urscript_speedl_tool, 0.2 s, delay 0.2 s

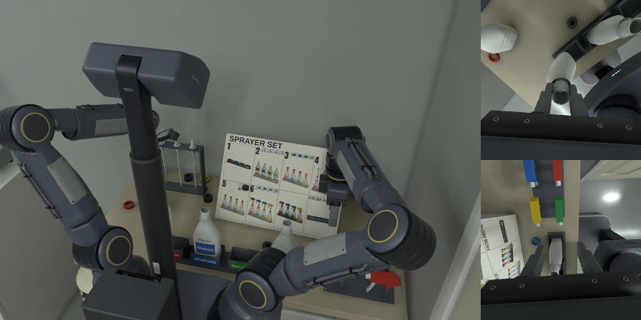R 236 754 843, 0 100 0, -20 0 -98, 52. L -261 781 996, 0 100 0, 54 0 -84, 25. Base. Camera 1891, 0 57 82, 100 1 0

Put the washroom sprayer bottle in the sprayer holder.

speedl(in_tool([0.000, 0.000, 0.000, 0.00, 0.00, 0.00]), a=5) # right
rq_move(134) # right
speedl(in_tool([0.046, 0.041, 0.037, -0.01, 0.02, 0.33]), a=5) # left
rq_move(254) # left
set_base([0.000, 0.000, 0.00])
